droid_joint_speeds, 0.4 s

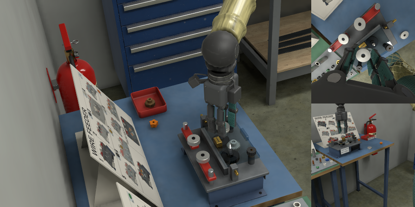R joints 141 22 40 84 -41 -77 106, 810 -154 182, 0 0 -100, -95 -32 0, 37. Torso joints 444. Camera 1400 611 1009, -37 -70 -61, -84 53 -11

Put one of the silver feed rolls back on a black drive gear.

[-0.04, -0.09, -0.01, 0.04, 0.04, 0.10, 0.19, 0.78, 0.001]
